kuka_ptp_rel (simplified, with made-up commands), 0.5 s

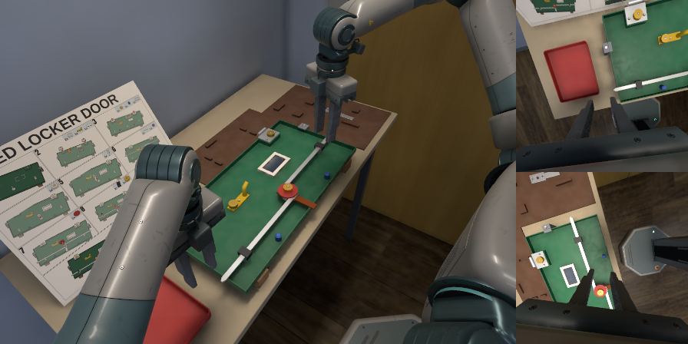R joints 137 29 -117 110 -51 78 -3, 500 -124 172, -1 -1 -100, -94 34 1, 38. L joints 122 61 -100 119 112 -98 58, 478 334 129, 0 0 -100, 0 -100 0, 40. Torso joints 548. Camera 166 491 686, 50 -53 -69, -76 -65 -5

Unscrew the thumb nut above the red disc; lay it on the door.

R: PTP_REL {A1 4.57, A2 -11.91, A3 -12.16, A4 -2.19, A5 9.03, A6 -13.05, A7 51.09}
